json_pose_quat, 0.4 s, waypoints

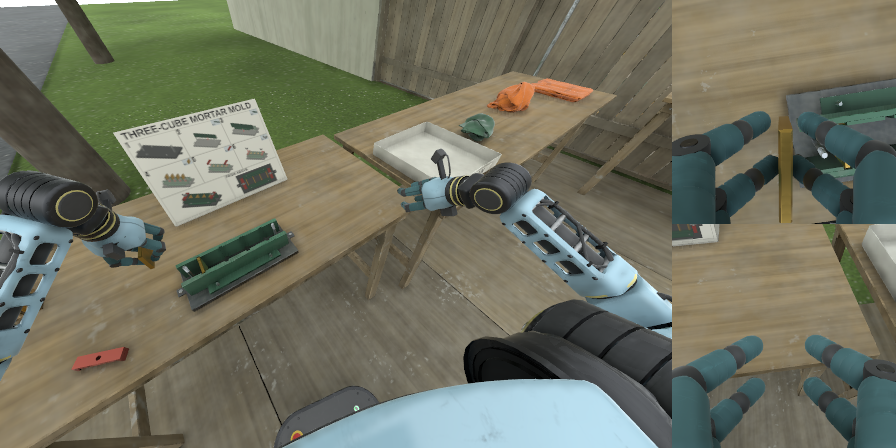R 471 -371 176, 76 11 -64, 14 -99 0, 30, tips 19 -23 131, 19 23 132, -19 23 131, -19 -23 131. L 547 263 144, 30 4 -95, 11 -99 -1, 19, tips 19 18 131, 19 -17 131, -19 -9 128, -19 10 129. Base. Camera 125 -29 562, 62 -24 -75, -36 -93 0
{"right": {"position": [0.471, -0.371, 0.176], "rotation": [0.031, -0.904, -0.063, -0.422], "gripper": 0.030, "thumb": [0.019, -0.023, 0.131], "index": [0.019, 0.023, 0.132], "middle": [-0.019, 0.023, 0.131], "ring": [-0.019, -0.023, 0.131]}, "left": {"position": [0.547, 0.263, 0.144], "rotation": [0.012, -0.987, -0.053, -0.152], "gripper": 0.019, "thumb": [0.019, 0.018, 0.131], "index": [0.019, -0.017, 0.131], "middle": [-0.019, -0.009, 0.128], "ring": [-0.019, 0.010, 0.129]}, "base": [0.000, 0.000, 0.000]}

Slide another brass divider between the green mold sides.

{"right": {"index": [0.019, 0.024, 0.132], "middle": [-0.019, 0.024, 0.131], "ring": [-0.019, -0.024, 0.131]}, "left": {"position": [0.540, 0.321, 0.090], "rotation": [0.003, -0.998, -0.024, -0.061], "thumb": [0.019, 0.017, 0.130], "middle": [-0.019, 0.002, 0.123], "ring": [-0.019, -0.002, 0.123]}}
